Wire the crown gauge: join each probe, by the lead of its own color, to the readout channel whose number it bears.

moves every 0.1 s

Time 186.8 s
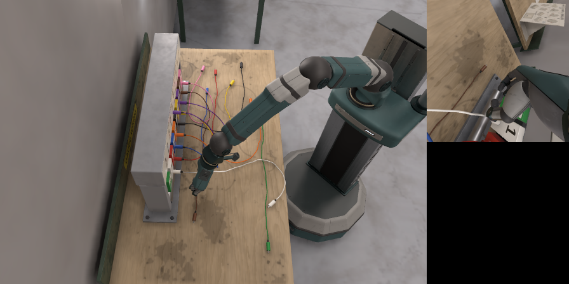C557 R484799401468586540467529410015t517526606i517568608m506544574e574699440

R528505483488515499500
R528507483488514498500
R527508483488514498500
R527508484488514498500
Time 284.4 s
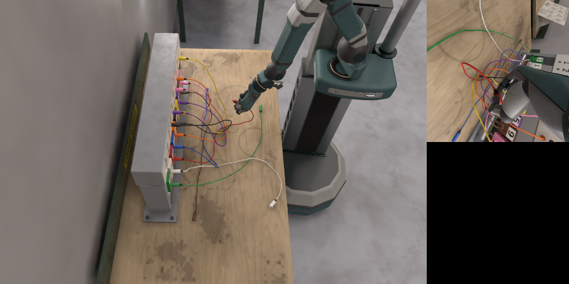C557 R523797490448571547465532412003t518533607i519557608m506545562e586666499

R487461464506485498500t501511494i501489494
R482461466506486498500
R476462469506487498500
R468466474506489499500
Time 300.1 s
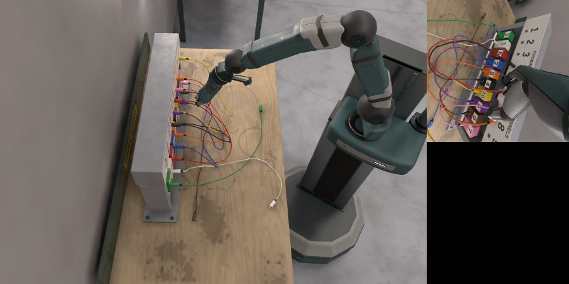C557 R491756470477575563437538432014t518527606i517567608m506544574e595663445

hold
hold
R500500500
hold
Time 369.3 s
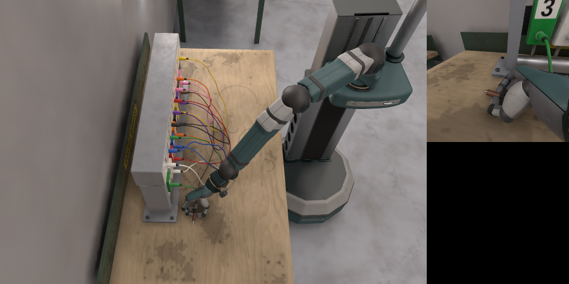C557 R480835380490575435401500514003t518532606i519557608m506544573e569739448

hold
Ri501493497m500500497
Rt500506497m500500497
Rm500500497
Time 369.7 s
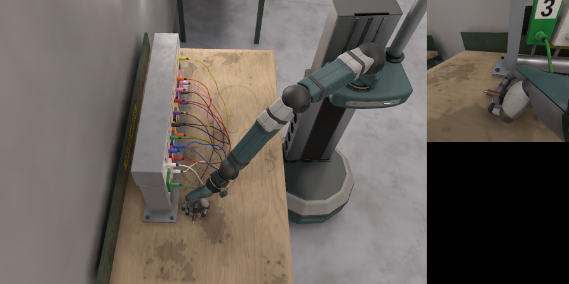C557 R480835380490575435401500514002t518533606i519557608m506544569e569739448

Rt500508497i501492496m500500497
R501499500t500511495i502489494m500500497
R502495501i502488494m500500497
R507493503m500500497
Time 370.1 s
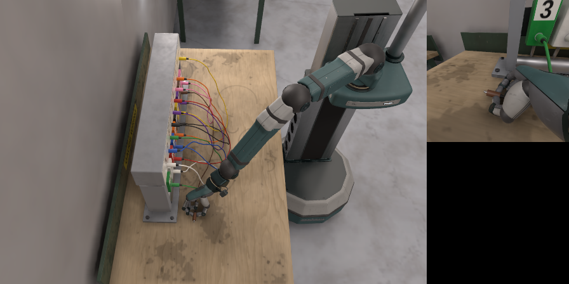C557 R481834381490575435401500514002t517534606i519557608m506544565e569738448

R514492506t501508496i501491495m501500497
R522494510t501505498i501494497m500501498
R530496514500499500500
R540498518t501505497
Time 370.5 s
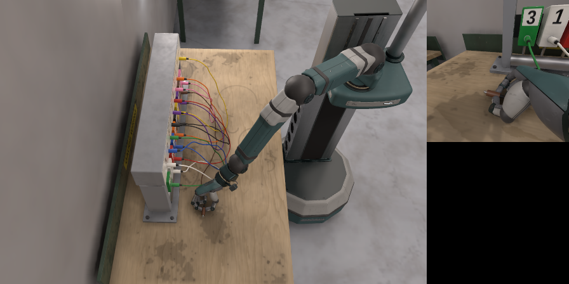C557 R491832386491575435401499514003t518533607i518557609m506545563e570727448

R547498521t501507496i502492495
R550499523500499499500t501508496i502491495
R550499523t501509495i502490494
R550499523500498500500t501511495i501488494
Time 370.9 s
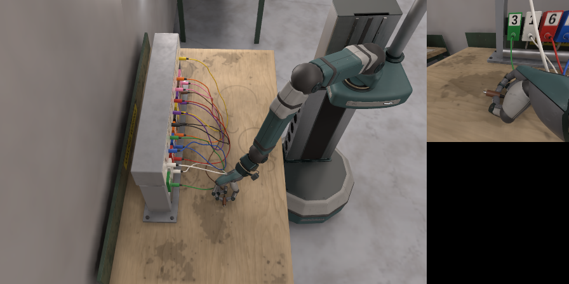C557 R512831396492575434401500512002t518534606i520557608m506545563e573714449

R550499523t501512494i501487493
R550499522500498500500
R550499522500498499500
R550499522501498499500
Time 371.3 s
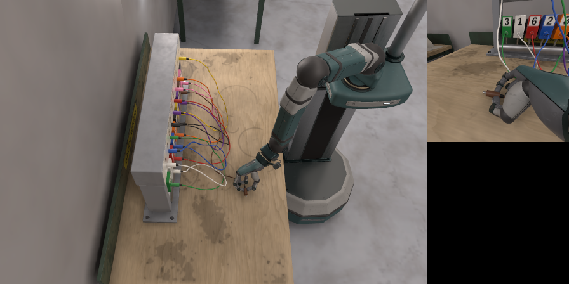C557 R533831406493575434400500510002t517534607i522556609m506545563e576707449

R550499522500498500500
R550499523500497500500
R550499522
R550499522500497499500
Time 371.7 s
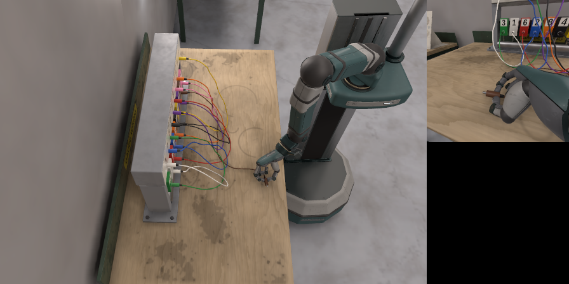C557 R554830417496575434400500506002t516534607i522556609m506545563e578705447

R546499524
R524497530499505497500
R500494536497512495500
R485492538496516494500
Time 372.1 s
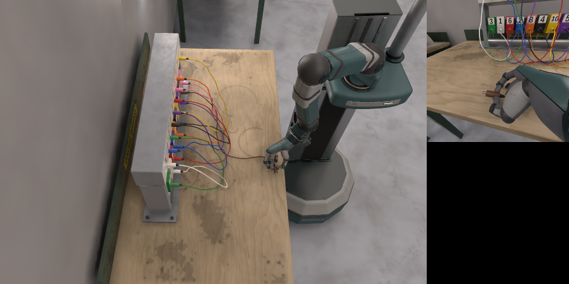C557 R561828430492574433402505517002t516534607i522556609m506545563e577705450

R479491537496517493500t502511494i499488493
R478489536496518493500t502510495i499489494
R477488537496517494500t502511494i499488493
R477487538496517494500i499489494
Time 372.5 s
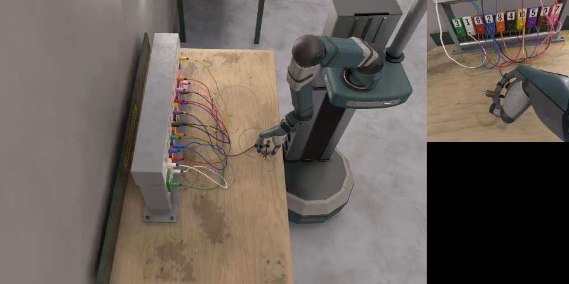C557 R553824443483571432409515538002t516534607i521556609m506545563e573698463

R476485538496517494500t502509495i499490494
R476483538496517495500t502510495i500489494
R477482538495517495500t502511494i503488493
R477481538495518495500t501510495i502489494
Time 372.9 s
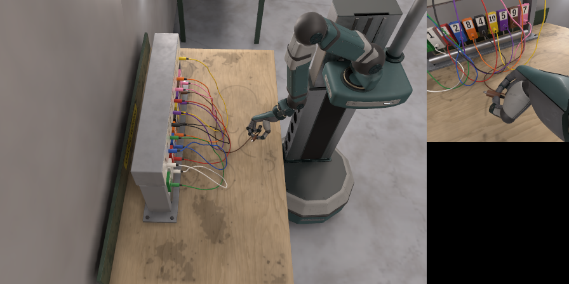C557 R541816460470568433425526560002t517534607i518556609m506545563e574688477

R476479538495518495500t502511494i503488493
R476477539495517495500t502512493i503487492
R476476539495517495500
R476474539494517495500t501512493
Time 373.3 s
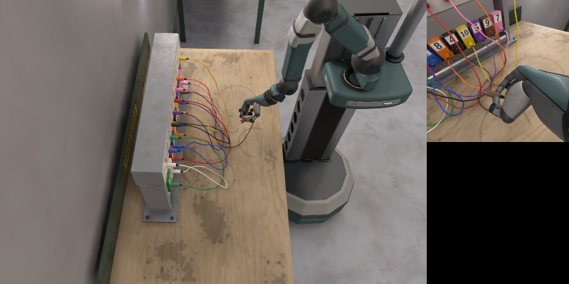C557 R531806476458565437444537574002t517534607i518556609m506545563e581677488

R475471539494517495500
R475469539494517496500
R474468538494516496500
R473467536494515496500
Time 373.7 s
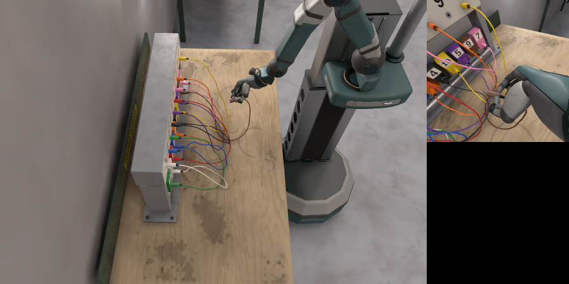C557 R519793492448562442466547581002t517534607i518556609m506545563e592668496

R472467534494515496500
R471467532494514497500
R467468529494513497500
R463470525494511497500
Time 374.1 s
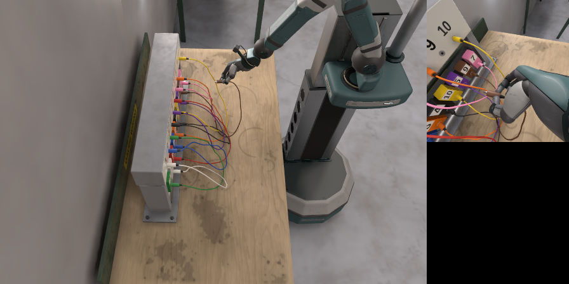C557 R506779504440560448485556582002t517534607i518556609m506545563e599664500

R458473520495510497500
R453479515495509497500
R451486510495508497500
R457492506496506498500t500512494
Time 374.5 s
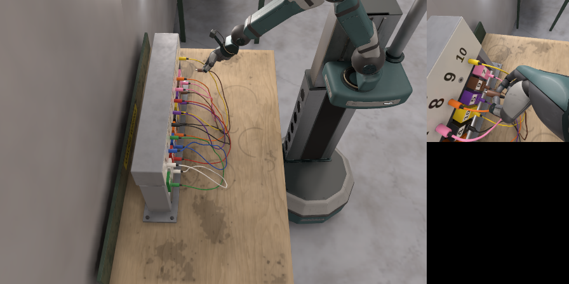C557 R486771510436559451498563578002t517534607i518556609m506545563e593668502

R467496503497504499500
R483498501
R495500500
R500500500500500500500t501510495i503488493
